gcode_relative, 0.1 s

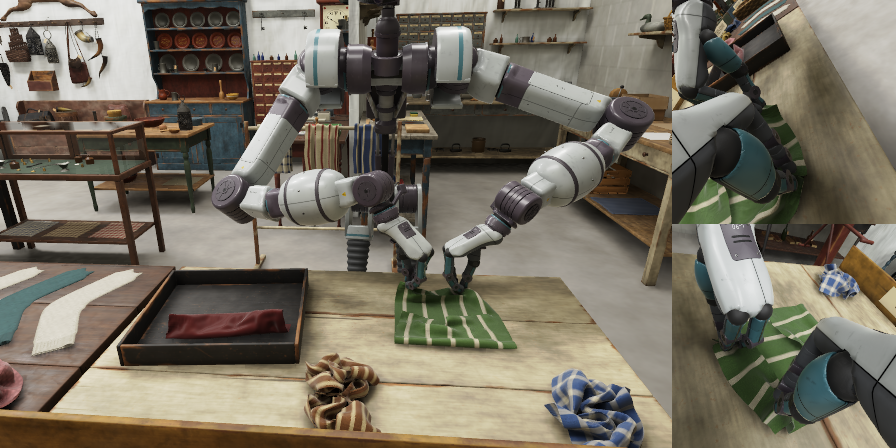R 483 81 863, -18 2 -98, 69 71 -11, 0, tips 19 49 154, 26 61 154, 5 61 155. L 444 202 835, 1 -2 -100, -25 97 -2, 0, tips 22 -46 154, 29 -64 155, 6 -59 154. Base. Camera 1499 11 1402, -93 -11 -36, -11 99 -2

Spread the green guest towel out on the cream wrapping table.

T1 G91 G1 X1.7 Y-0.8 Z1.4 A-0.2 B0.1 C0.0 S0.1
T2 G91 G1 X3.1 Y1.4 Z5.6 A0.1 B0.8 C0.7 S0.0
